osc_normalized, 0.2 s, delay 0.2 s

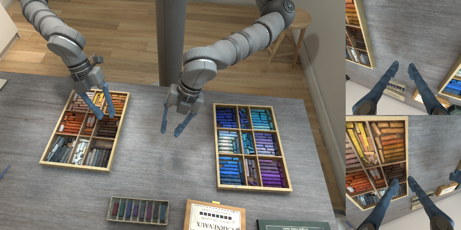R 608 -174 90, 30 28 -91, -8 96 27, 27. L 652 53 91, 25 -27 -93, 8 96 -25, 29. Camera 999 75 720, -54 -3 -84, -8 100 2

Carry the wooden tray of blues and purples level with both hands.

[0.016, 0.304, 0.000, 0.006, -0.030, 0.009, 0.57, 0.007, 0.308, 0.001, 0.005, 0.008, 0.013, 0.53]
